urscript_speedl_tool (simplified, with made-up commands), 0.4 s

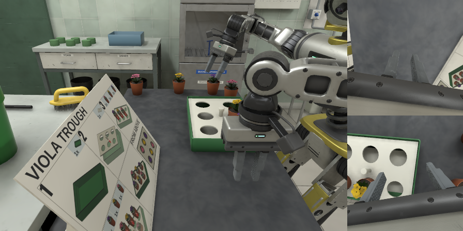R 169 288 925, -38 91 -13, -31 1 95, 84. L 149 315 340, 0 100 0, -100 0 0, 25. Base. Camera 466, 0 47 88, 100 -1 0

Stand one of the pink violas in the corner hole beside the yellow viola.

right: speedl(in_tool([-0.108, 0.080, -0.050, 0.34, 0.22, -0.59]), a=5)
right: rq_move(61)
left: speedl(in_tool([0.000, 0.000, 0.000, 0.00, 0.00, 0.00]), a=5)
left: rq_move(197)
set_base([0.000, 0.000, 0.000])
